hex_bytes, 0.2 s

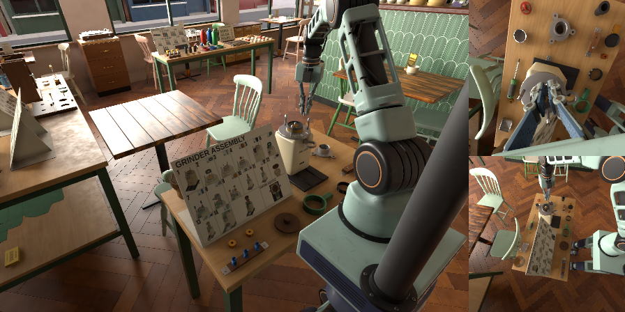R 274 457 992, 1 100 0, 91 -1 -42, 7. Base. Camera 734, -2 57 82, 100 3 0

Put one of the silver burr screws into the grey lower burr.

72C79D898800800800FFF800800800
